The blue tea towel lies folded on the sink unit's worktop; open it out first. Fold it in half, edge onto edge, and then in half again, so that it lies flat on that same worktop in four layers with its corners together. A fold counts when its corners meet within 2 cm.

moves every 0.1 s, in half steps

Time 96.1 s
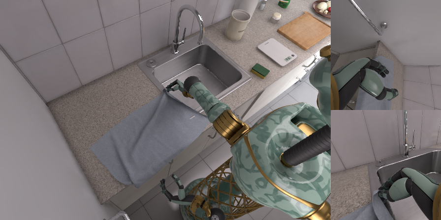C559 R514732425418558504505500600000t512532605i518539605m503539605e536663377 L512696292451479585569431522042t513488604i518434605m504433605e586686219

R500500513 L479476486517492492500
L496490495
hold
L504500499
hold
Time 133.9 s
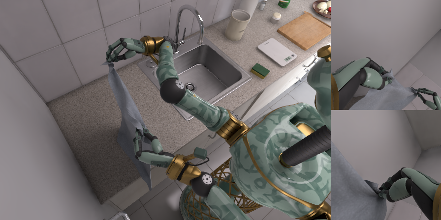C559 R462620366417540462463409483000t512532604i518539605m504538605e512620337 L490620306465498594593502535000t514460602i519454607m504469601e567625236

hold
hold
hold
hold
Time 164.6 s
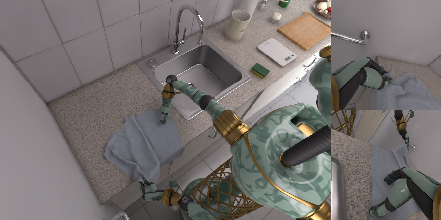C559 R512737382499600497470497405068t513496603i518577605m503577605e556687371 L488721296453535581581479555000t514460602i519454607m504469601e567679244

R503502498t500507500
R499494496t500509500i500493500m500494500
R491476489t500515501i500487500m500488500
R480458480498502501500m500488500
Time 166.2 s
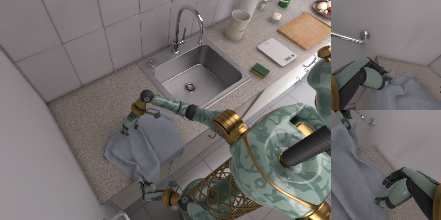C559 R469719350498600498421497439036t513515604i518563605m503564605e539692361 L487721296453535581580479555000t514460602i519454607m504469601e567679243

R441514447500526503500e450514443
R445516449498522501500e450512433
R449520454500520500500e453506430
R453522456501518502500e456500430
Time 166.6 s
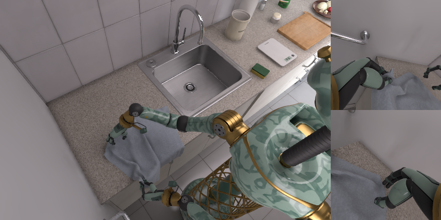C559 R456723339497600498411496454036t513515604i518563605m503564605e529694347 L487721296453535581580479555000t514460602i519454607m504469601e567679243

R457524458501516502500e460494432
R463520463500512500500e465488441
R483510478500506500500
hold
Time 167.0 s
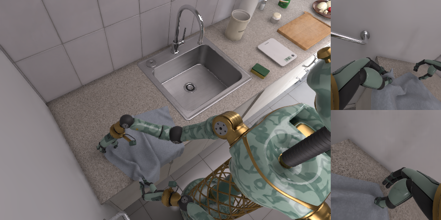C559 R447727332497600498408497462036t513515604i518563605m503564605e523693336 L487721296453535581580478555000t514460602i519454607m504469601e567679243

hold
hold
hold
hold
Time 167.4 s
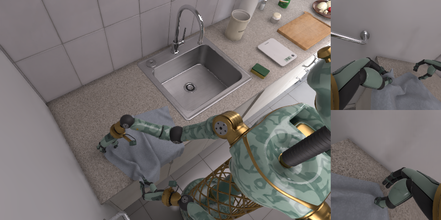C559 R447727332497600499407497462036t513515604i518563605m503564605e523693336 L488721296453535581581479555000t514460602i519454607m504469601e567679243

R495504504500514497500t500505500i500495500m500495500
R489508509501526494500e479486473
R486510508502530493500t500502500i500499500m500499500e476482466
R488510507504530492500t501511498i500495499m500497499e474478470
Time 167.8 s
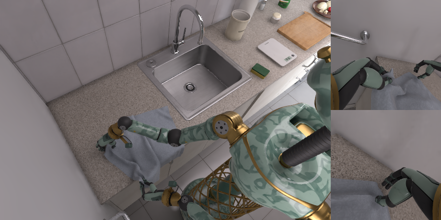C559 R445729334501600499403500477028t513519604i518559605m504560605e520692331 L487721296453535581581479555000t514460602i519454607m504469601e567679243

R489510509504528492500t500501500i500500501m500499500e474474477
R492512509502526493500t501509498i500493499m500496499e475474481
R496516505502518496500t499496501i500501501m500500501e480478488
R500518503500510497500i500501500e486482495
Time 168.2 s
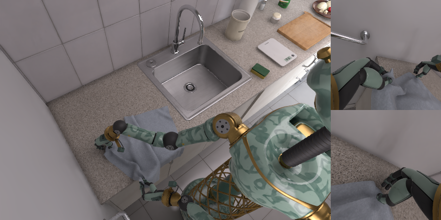C559 R442732335506600500400506494019t513525604i518556605m504558605e516688327 L487721296453535581580479555000t514460602i519454607m504469601e567679243

R504522502e488486501
R506520501t500498500e491490502
R507512499e494492502
R506502498
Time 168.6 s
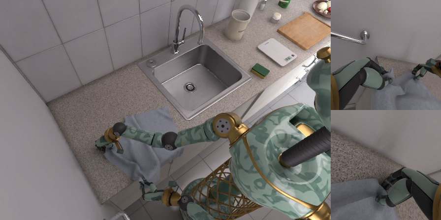C559 R441736336507600500400507497025t513520604i518558605m503559606e516687326 L487721296453535581581479555000t514460602i519454607m504469601e567679243

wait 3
Rm500500499
hold
R507500499
R507502499i500501500
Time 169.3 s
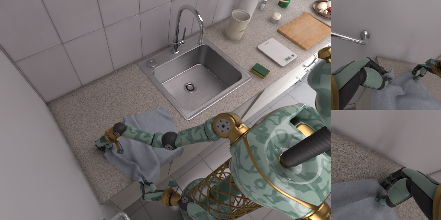C559 R441736336507600500400507497025t513520604i518558605m504558605e515687327 L488721296453535581581479555000t514460602i519454607m504469601e567679243

Rm500500501
hold
hold
Rt500504500i500496500m500495500
hold
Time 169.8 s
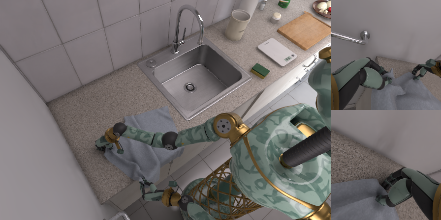C559 R441736336506600500400506497023t513522604i518558605m504557605e515687327 L488721296453535581580479555000t514460602i519454607m504469601e567679244

Rt500504500i500496500m500495500
R507500499t500504500i500495500m500495500
Ri500495500m500495500
Rt500503500i500495500m500495500
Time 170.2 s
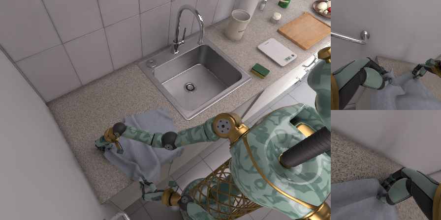C559 R441736336506600500400506497013t513526604i518554605m504550605e515687327 L487721296453535581581479555000t514460602i519454607m504469601e567679243

Rt500504500i500494500m500495500
Ri500494500m500495500
Rt500504500i500494500m500495500
Rt500504500i500494500m500494500
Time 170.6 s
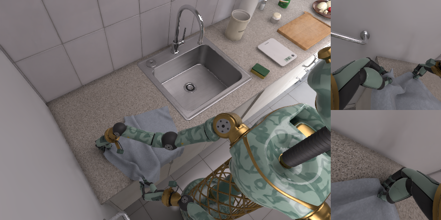C559 R441736336507600500400507497004t513530604i518548606m504545606e515687327 L488721296453535581581479555000t514460602i519454607m504469601e567679243

R507502499t500504500i500493500m500494500
Rt500504500i500493499m500494500
Rt500505500i500492498
R507500499t500506500m500497499
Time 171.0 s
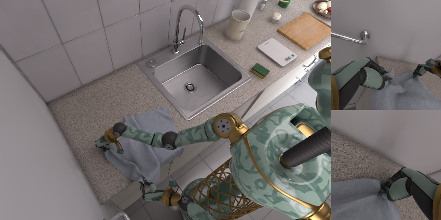C559 R441736336507600500400507497000t513531605i518543606m503540606e515686327 L488721296453535581581479555000t514460602i519454607m504469601e567679243

Rt500505498
Rt501510497i499492497m500495498
Rt501514495i498489496m501494497
Rt501515495
Ri498489496
